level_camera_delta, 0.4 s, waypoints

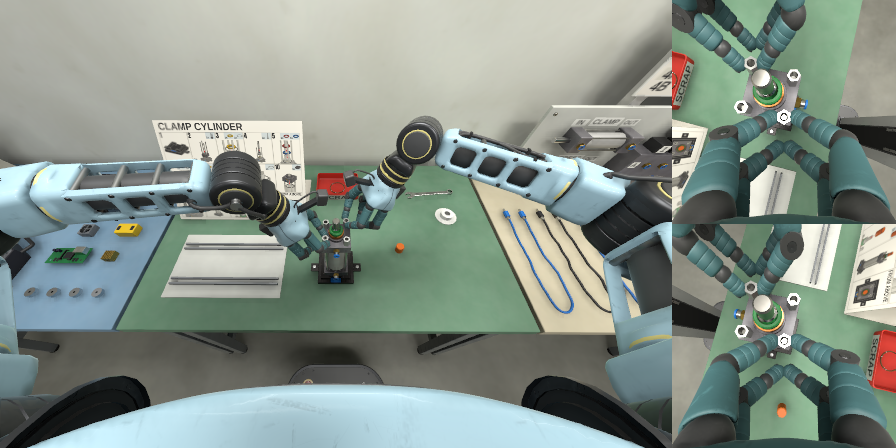R 42 426 314, -44 89 -10, -24 -1 97, 10, tips 19 -12 131, 19 13 131, -19 6 129, -19 -7 129. L -42 427 259, 44 89 10, 23 0 -97, 9, tips 19 13 130, 19 -13 131, -19 -7 129, -19 6 129. Base. Head 0 54. Camera 620, 0 81 58, 100 0 0

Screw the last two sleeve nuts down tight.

R492501512499417500514t500493501i500506500m500512502r500489502 L508500489500418500513t500506501i500493500m500489502r500511502 B500500500
